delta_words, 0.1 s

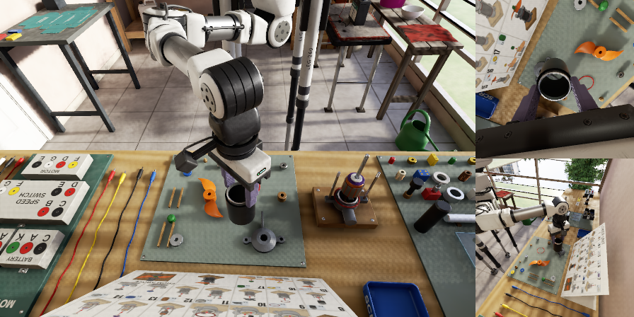R -19 396 275, 0 100 -1, -66 0 75, 52. Base. Camera 582, -4 74 67, 100 6 0

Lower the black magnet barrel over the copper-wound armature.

R right 47 up 31 away 12 tipaway 0 close 10 B500500500
